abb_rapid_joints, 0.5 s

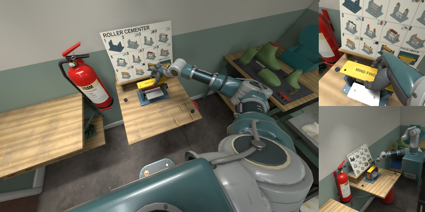R joints 51 54 -63 96 63 -39 49, 611 -145 167, 2 50 -87, 100 1 3, 32, tips 16 13 124, 15 75 125, 6 45 63, -10 42 56, -22 42 50. Torso joints 804. Base. Head -19 59. Camera 119 -27 689, 48 -16 -86, -32 -95 0
MoveAbsJ [51.3,54.0,-63.5,95.6,62.6,-38.5,49.0], vmax, fine, tool0;
g_MoveTo 31.6;
Set_thumb [16.5,13.3,124.2];
Set_index [14.9,75.0,125.2];
Set_middle [6.3,44.9,62.8];
Set_ring [-10.0,42.4,55.9];
Set_little [-21.8,41.6,50.4];
Set_torso [803.9];
Set_base [0.0,0.0,0.0];
Set_head [-18.8,59.2];

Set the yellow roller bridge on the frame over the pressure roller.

MoveAbsJ [50.9,53.9,-63.4,95.5,62.2,-38.2,49.3], vmax, fine, tool0;
g_MoveTo 16.3;
Set_thumb [17.8,28.5,122.1];
Set_index [16.5,60.7,122.6];
Set_middle [6.3,44.4,63.0];
Set_ring [-10.1,42.6,55.8];
Set_little [-21.4,41.7,50.3];
